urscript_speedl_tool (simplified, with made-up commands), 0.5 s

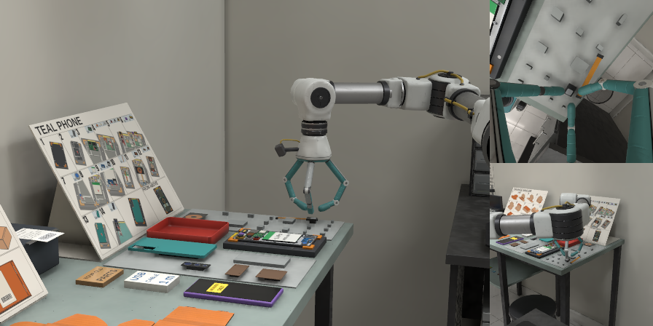R 158 470 1710, 0 100 0, 24 0 97, 29, tips 0 -21 167, 18 10 167, -18 11 167. Base. Camera 476, 0 19 98, 100 0 0

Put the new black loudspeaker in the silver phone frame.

speedl(in_tool([-0.001, 0.001, 0.028, 0.00, 0.00, 0.00]), a=5)
rq_move(214)
set_thumb([0.000, 0.000, 0.000])
set_index([0.000, 0.000, 0.000])
set_middle([0.000, 0.000, 0.000])
set_base([0.000, 0.000, 0.000])
